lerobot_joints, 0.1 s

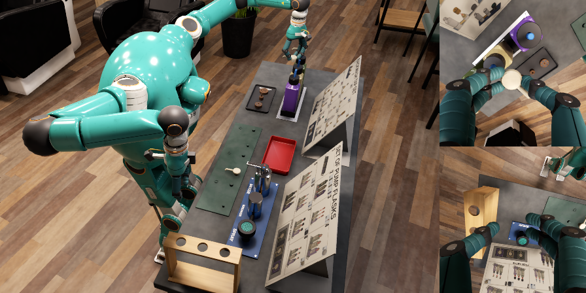R joints 99 121 -78 126 -67 94 102, 269 -434 1092, 0 0 -100, -26 97 0, 36, tips 0 -27 145, 12 26 147, -12 26 147. L joints 71 88 -48 96 -82 100 -107, 436 423 1061, 2 2 -100, -70 -72 -2, 21, tips 0 19 145, 12 -19 146, -12 -18 146. Torso joints 484. Base. Camera 572 -1028 1866, -22 69 -69, 95 31 0
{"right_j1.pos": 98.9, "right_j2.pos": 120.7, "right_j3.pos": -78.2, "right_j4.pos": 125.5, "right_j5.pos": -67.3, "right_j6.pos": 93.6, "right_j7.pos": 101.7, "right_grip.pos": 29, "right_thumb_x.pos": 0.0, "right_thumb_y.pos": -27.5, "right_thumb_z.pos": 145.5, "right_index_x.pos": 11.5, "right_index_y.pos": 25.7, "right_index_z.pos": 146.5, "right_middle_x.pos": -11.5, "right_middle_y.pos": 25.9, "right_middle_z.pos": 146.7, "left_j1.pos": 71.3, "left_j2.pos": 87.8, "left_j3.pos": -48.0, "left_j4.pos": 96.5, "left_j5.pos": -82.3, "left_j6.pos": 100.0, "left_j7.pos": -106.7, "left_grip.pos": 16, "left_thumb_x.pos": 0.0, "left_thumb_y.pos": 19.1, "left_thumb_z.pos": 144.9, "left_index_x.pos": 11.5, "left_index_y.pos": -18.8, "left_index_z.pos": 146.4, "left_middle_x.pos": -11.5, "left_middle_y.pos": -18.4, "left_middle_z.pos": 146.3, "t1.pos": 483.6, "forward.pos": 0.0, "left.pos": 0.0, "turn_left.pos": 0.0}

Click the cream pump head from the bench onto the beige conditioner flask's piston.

{"right_j1.pos": 98.9, "right_j2.pos": 120.8, "right_j3.pos": -78.2, "right_j4.pos": 125.5, "right_j5.pos": -67.2, "right_j6.pos": 93.6, "right_j7.pos": 101.6, "right_grip.pos": 28, "right_thumb_x.pos": 0.0, "right_thumb_y.pos": -27.3, "right_thumb_z.pos": 145.5, "right_index_x.pos": 11.5, "right_index_y.pos": 25.8, "right_index_z.pos": 146.5, "right_middle_x.pos": -11.5, "right_middle_y.pos": 26.1, "right_middle_z.pos": 146.6, "left_j1.pos": 74.1, "left_j2.pos": 86.0, "left_j3.pos": -48.1, "left_j4.pos": 88.7, "left_j5.pos": -84.3, "left_j6.pos": 103.3, "left_j7.pos": -112.4, "left_grip.pos": 5, "left_thumb_x.pos": 0.0, "left_thumb_y.pos": 4.0, "left_thumb_z.pos": 138.9, "left_index_x.pos": 11.5, "left_index_y.pos": -5.1, "left_index_z.pos": 141.6, "left_middle_x.pos": -11.5, "left_middle_y.pos": -6.5, "left_middle_z.pos": 141.6, "t1.pos": 483.6, "forward.pos": -0.1, "left.pos": -0.1, "turn_left.pos": 0.0}
